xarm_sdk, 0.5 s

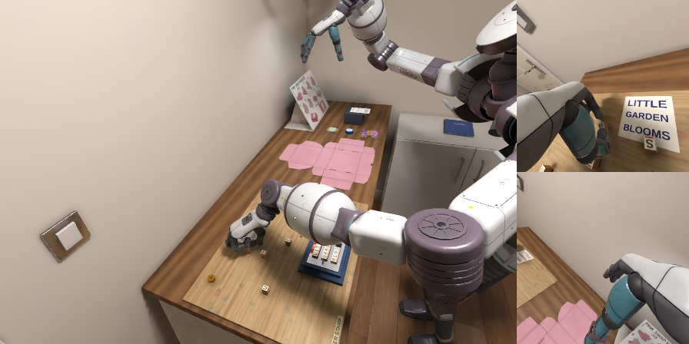R 619 -311 1376, 0 0 -100, 100 0 0, 119, tips 21 -14 152, 30 130 154, 6 130 155. L 856 292 891, 0 0 -100, -91 -41 0, 11, tips 24 -36 133, 26 -80 135, 9 -54 93. Base. Camera 642 915 1644, 19 -81 -56, -98 -18 -8
right.set_servo_cartesian([619.2, -310.7, 1375.6, 179.8, 0.0, 90.0])
right.set_gripper_position(850)
right.move_thumb(21.3, -13.6, 151.9)
right.move_index(30.0, 129.6, 153.6)
right.move_middle(5.7, 130.2, 154.5)
left.set_servo_cartesian([856.2, 292.2, 891.3, -180.0, 0.1, -66.0])
left.set_gripper_position(75)
left.move_thumb(23.8, -36.4, 133.5)
left.move_index(26.0, -80.3, 135.3)
left.move_middle(8.9, -54.3, 92.6)
base.move(0.0, 0.0, 0.0)

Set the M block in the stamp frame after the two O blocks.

right.set_servo_cartesian([619.7, -310.9, 1375.2, 179.8, 0.0, 90.0])
left.set_servo_cartesian([856.3, 292.1, 890.7, -180.0, 0.1, -66.0])
left.set_gripper_position(18)
left.move_thumb(23.8, -41.4, 133.5)
left.move_index(26.1, -73.5, 135.4)
left.move_middle(8.9, -54.3, 92.7)
base.move(-0.1, 0.1, 0.0)
